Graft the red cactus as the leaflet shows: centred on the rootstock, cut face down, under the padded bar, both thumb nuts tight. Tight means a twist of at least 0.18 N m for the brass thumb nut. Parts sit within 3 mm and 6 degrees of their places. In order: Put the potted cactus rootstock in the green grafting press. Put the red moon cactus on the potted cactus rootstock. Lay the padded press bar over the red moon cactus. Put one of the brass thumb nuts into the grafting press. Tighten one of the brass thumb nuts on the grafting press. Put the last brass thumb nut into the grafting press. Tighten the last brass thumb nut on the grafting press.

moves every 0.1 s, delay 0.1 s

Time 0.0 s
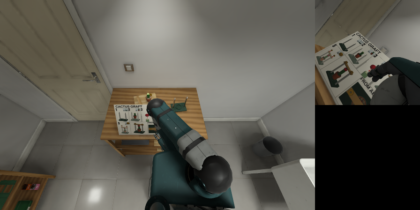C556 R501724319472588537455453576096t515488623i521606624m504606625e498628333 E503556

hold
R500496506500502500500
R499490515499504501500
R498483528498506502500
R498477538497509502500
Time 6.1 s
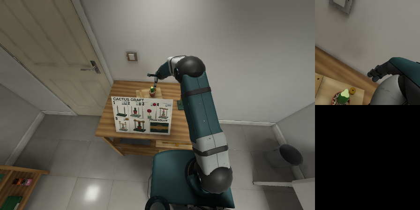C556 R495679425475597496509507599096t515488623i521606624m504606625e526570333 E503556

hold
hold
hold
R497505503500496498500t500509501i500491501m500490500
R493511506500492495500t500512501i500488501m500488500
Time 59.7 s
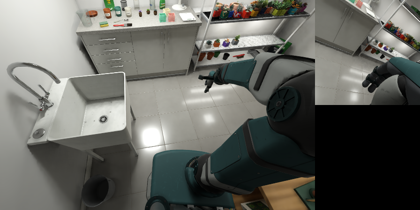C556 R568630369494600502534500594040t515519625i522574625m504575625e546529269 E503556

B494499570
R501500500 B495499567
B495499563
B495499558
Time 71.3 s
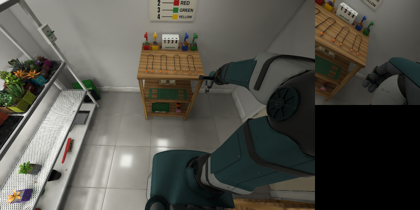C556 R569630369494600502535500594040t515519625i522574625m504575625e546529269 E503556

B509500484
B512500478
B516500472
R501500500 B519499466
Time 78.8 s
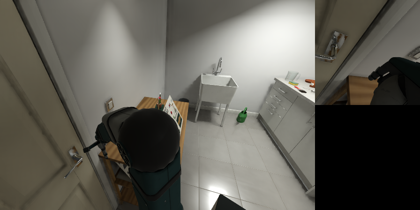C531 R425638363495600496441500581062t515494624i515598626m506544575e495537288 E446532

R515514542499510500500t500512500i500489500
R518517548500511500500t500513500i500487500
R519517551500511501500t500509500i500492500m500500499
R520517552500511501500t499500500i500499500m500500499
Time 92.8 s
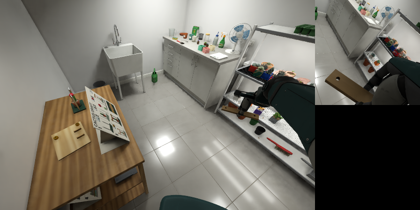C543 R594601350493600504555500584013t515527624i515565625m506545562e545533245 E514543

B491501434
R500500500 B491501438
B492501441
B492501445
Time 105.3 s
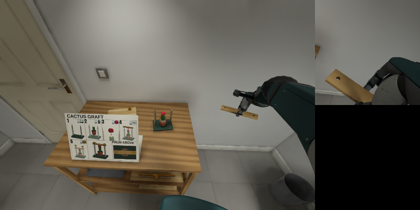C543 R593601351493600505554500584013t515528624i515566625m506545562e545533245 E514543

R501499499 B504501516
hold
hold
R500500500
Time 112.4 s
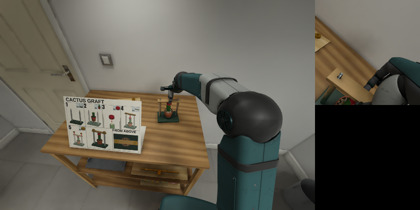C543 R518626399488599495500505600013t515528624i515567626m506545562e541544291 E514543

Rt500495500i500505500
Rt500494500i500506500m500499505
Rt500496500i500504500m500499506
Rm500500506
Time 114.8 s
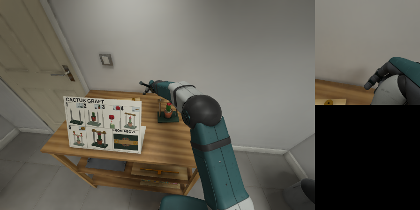C543 R476630428443578526530490595023t515520624i515574626m506544574e528559308 E514543

R462532526501503511500
R463532526500503511500
R464533525499503510500
R468533523499503510500
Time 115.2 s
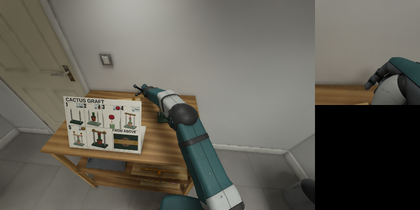C543 R459642439433569528535495594023t515520624i515574626m506544574e520577319 E514543

R477531517499502507500
R486525510500501505500
R494514504
hold
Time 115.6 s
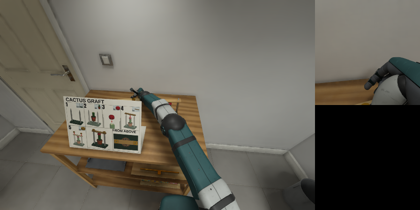C543 R450653445428563529537500593023t515520624i515574626m506544574e515596325 E514543

R501501501
hold
hold
R500508500t500501500i500498500
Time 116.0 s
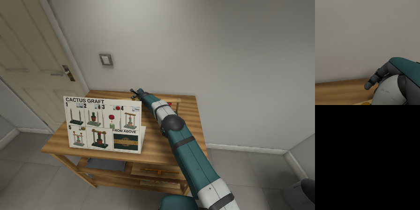C543 R450654445428563529537500593023t515520624i515574626m506544574e514598326 E514543

R500517499i500499500
R500522499
R501520500
R501512500
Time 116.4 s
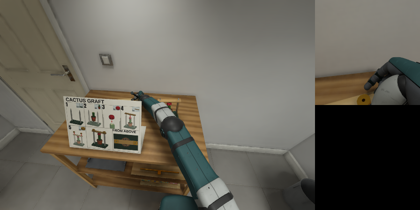C543 R450660445428563529537500593022t515521624i515573626m506544574e514601326 E514543

hold
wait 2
Rt499504500i500494499
Ri500494500
hold
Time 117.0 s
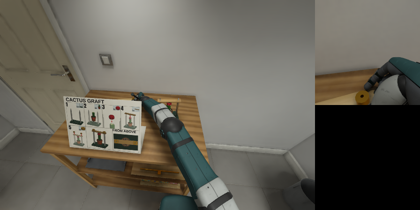C543 R450663445428562529537500593021t516522624i515573626m506544574e514603327 E514543

Rt499504500i500496500
Rt499504500i500494500
Ri500494500
Rt499500500i500497500
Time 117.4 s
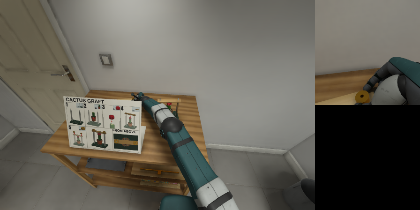C543 R450663445428563529537500593014t516526624i515566626m506544574e514603327 E514543

Rt500504499i501496498
Rt500508498i501492497m500500498
Rt500511497i501490497m500500497
R500499500m500500497
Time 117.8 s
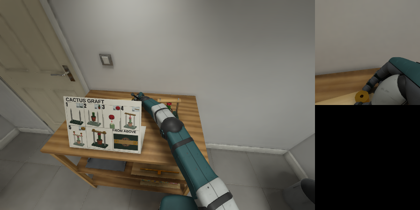C543 R450663445428563529537500593012t516527624i516564625m507544573e514603327 E514543

R501493500m500500497
R502484499t500508498i501492498m500500497
R508473494499501500500t501504500i501495499m500500497
R516467487498501499500t501503500m500500497
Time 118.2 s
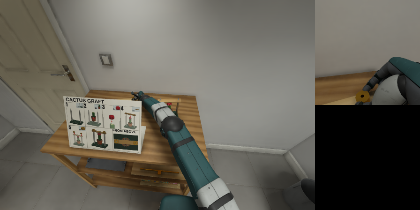C543 R451659445428563529537500593011t515528624i515564625m507544569e514601326 E514543

R524460481498501498500m500500497
R528457477498501498500t501506499
R530456474498502499500t501507498i501493498m500501498
R532457473498503499500t501508498i501492498m500501498
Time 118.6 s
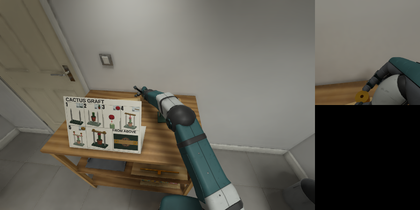C543 R461643437430565529540501592012t515527624i516564625m507544566e519580320 E514543

R533460472499503500500t501509498i501491498m500501498
R534462470500504501500t501510498i501490497m500500498
R536466468500505502500
R538470466501505502500t501511498i501489497
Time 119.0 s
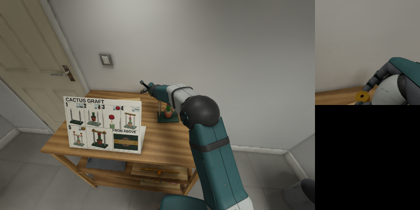C543 R475626425430564533544502590012t515528624i515564625m507545563e527559308 E514543

R539475464501505501500
R540478463501505501500
R540483462500504500500
R539488462500504499500
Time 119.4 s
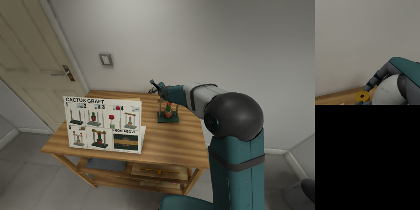C543 R491616411431561539551501586011t515528625i515564625m507545563e535545292 E514543

R532494468500503498500
R524500476500502498500
R514508487
R506513495t501508498i501490498
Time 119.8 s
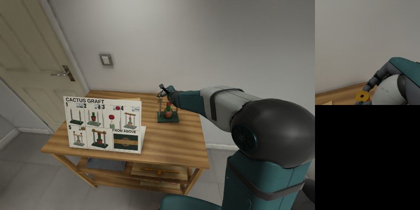C543 R503615399434562542554500584011t515528625i515564625m507545563e541538279 E514543

R501510499t501505499i501494499
R500504500t501504499m500500502
Ri501494498
Rm500500503
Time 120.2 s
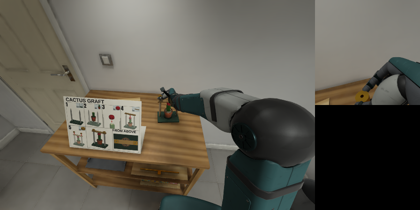C543 R504618398435563542554500584012t516528625i515565626m507545564e541538280 E514543

R500501500
R500503500
R501506500
R501506500
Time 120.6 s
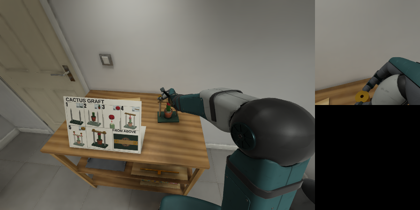C543 R504619398435563542554500584012t516527625i515564625m507545566e541538280 E514543

R501505500500500501500
hold
R500501500500500500500
hold
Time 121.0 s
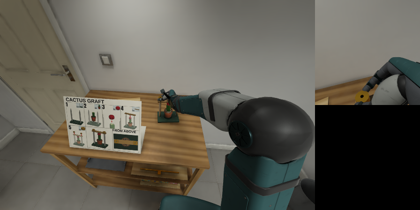C543 R504621398434562543555500584012t516527625i515564625m507545566e541539281 E514543

hold
R500503500
R500506500
R500505500
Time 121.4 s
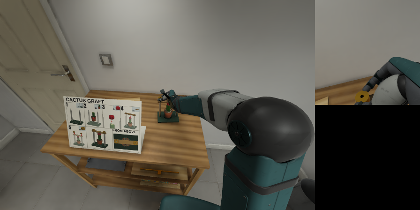C543 R504621398435562543555500584012t516527625i515564625m507545566e541539281 E514543

R500502500
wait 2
Rt500504499i500496499
Rt500501500i500499500
Rt500499500i500501500
Rt500497500i500503500
Rt500495500i500505500
Rt500484500i500517500m500500502
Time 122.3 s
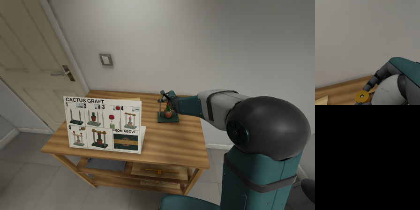C543 R504622398434562543554500584015t516526625i515566625m507545566e541539282 E514543

Rt500477500i500525500m500501503
Rm499499506
hold
Rm500499504
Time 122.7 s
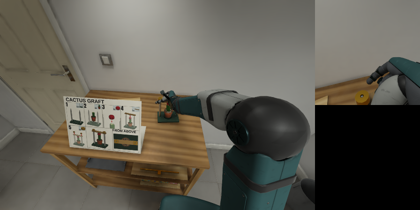C543 R504622399434562543555500584049t516503625i515591626m506544571e541539282 E514543

Rm500500503
R500501499501497495500t499500500m500500502
R499502499502493489500
R498502498503491486500
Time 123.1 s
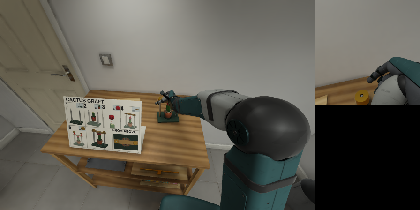C543 R504623398436565541552497585052t515501625i515592625m506544574e541539282 E514543

R497502498503491485500
R498502498503490485500
R498502498503490485500
R498502498504490485500
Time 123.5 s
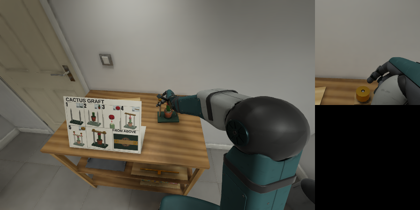C543 R504624397446576536538483591051t515501625i515592625m506544574e540539282 E514543

R498502498504490485500
R498502499503490485500
R499501499503491485500
R499501499503491486500
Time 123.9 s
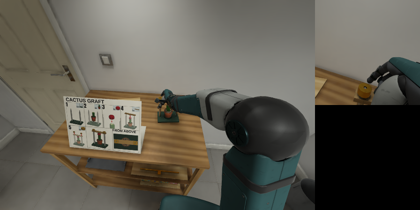C543 R504625397459585534520472594051t515501625i515592625m506544574e540539282 E514543

R498501499504490486500
R498501499504490485500
R499501499504490485500
R499500499503490485500
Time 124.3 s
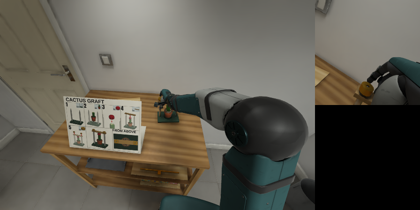C543 R504626396473590534500465594051t515501625i515592625m506544574e540539282 E514543

R499500499503490485500
R499500500503491486500
R499500500503492488500
R499500500502495493500
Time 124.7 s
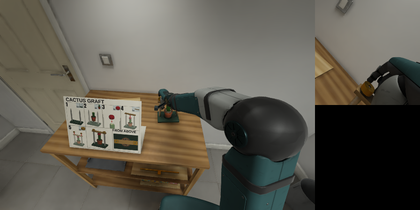C543 R504626396485593535482463591051t515501625i515592625m506544574e540539282 E514543

R500500500501498497500
hold
hold
R494500488500499500500
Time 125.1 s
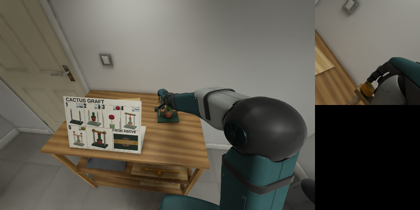C543 R504626396490593536476462589051t515501625i515592625m506544574e539539282 E514543

R491500479500497500500
R499499485500499500500
R511500499500502500500
R518501506499504500500
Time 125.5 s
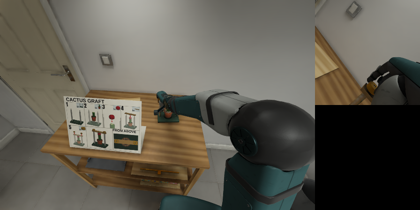C543 R503626391489593536474462589052t515501625i516594625m506544574e540538279 E514543

R518500505499504500500i499497500
R505500508500501500500i498495501
R488500510500498500500i499494501
R481501499500497500500i500499500
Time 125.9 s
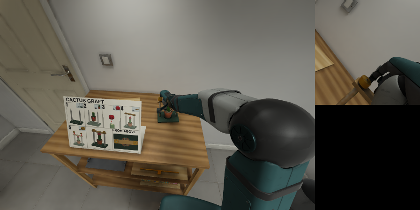C543 R507626394491593536477463590052t515501625i515593625m506544574e540538280 E514543

R486500486500497500500
R500498487501499500500
R511500498500502500500
R518501505500504501500
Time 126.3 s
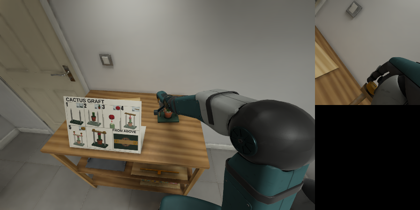C543 R503626391490593536474462589052t515501625i516593625m506544574e540538279 E514543

R519500505500504501500
R505499508500501500500
R488500510500498500500i499495501
R481501500500497500500i500498500
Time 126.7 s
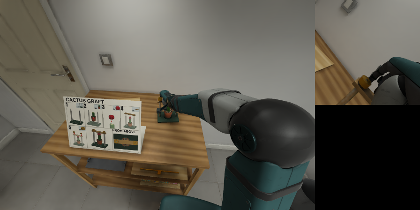C543 R506626394490593536476462590051t515501625i515592625m506544574e540538279 E514543

R487501486500497500500i500499500
R500498487500499500500i500501500
R511499498500502500500
R518500505500504500500
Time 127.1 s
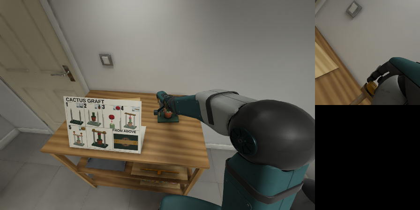C543 R503626391489593536474462589052t515501625i516593625m506544574e540538279 E514543

R519500505500504500500
R505500508500501500500i498495500
R488501511500498500500
R481501500500497500500i500499500
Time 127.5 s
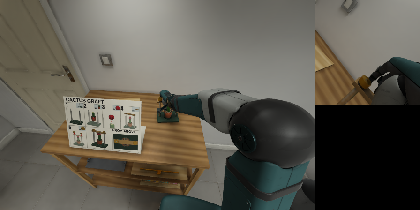C543 R506626394490593536476462590051t515501625i515592625m506544574e540538279 E514543

R487500485500497500500
R500498487500499500500
R511500498500502500500
R518501506500504500500
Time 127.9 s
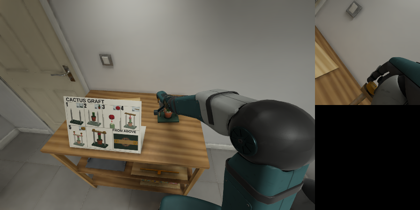C543 R503626391490593536474463589052t515501625i516593625m506544574e540538279 E514543

R519500505500504501500
R505499508500502501500i498496501
R488500510500498500500i499495501
R481500500500496499500i500499500
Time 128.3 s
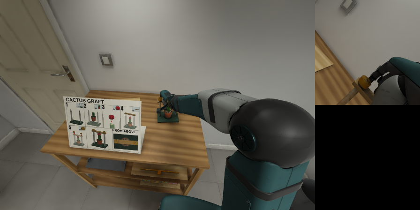C543 R506626394490593536477462590051t515501625i515592626m506544574e540538279 E514543

R487501486500497500500
R500499487
R511500498500502500500
R518500505499504500500
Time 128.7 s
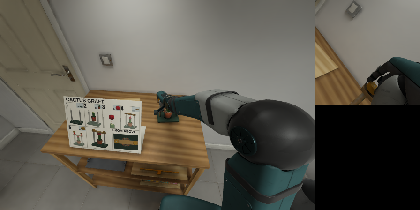C543 R503626391489593536474462589052t515501625i516593625m506544574e540538279 E514543

R519500505500504500500
R505499508500501500500
R488500510500498500500i499495501
R481500500500497500500i500499500
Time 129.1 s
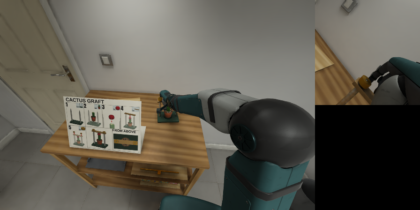C543 R506626394490593536476463590051t515501625i515592625m506544574e540538280 E514543

R487501486500497500500
R500499487500499500500
R511500498500502500500
R518500505500504500500
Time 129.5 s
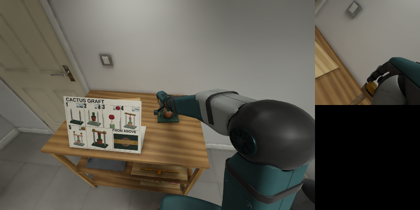C543 R503626391490593536474463589052t515501625i516593625m506544574e540538279 E514543

R519500505500504501500
R505499508500501501500
R489500512500499500500i499495501
R487500510500498500500i500499501
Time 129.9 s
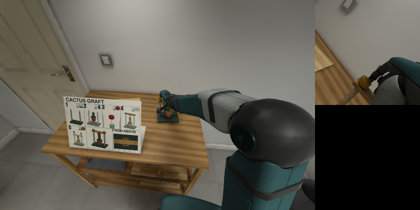C543 R506626394490593536477462590051t515501625i515592625m506544574e540538280 E514543

R495501504
R500499500i500501500
hold
R499500499
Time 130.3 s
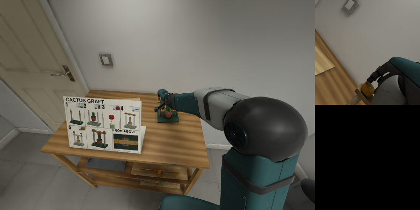C543 R504626396490593536476463589051t515501625i515592626m506544574e539539282 E514543

R495500489500498500500
R492500481500497499500
R500499487500499499500
R511500499500502500500
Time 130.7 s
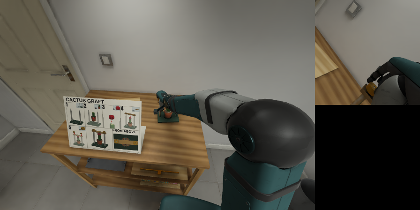C543 R502626391490593536473463589051t515501625i515592626m506544574e540538279 E514543

R518500506500504500500
R518500505500504500500i499497500
R504500508500501500500
R488500510500498500500i499495500
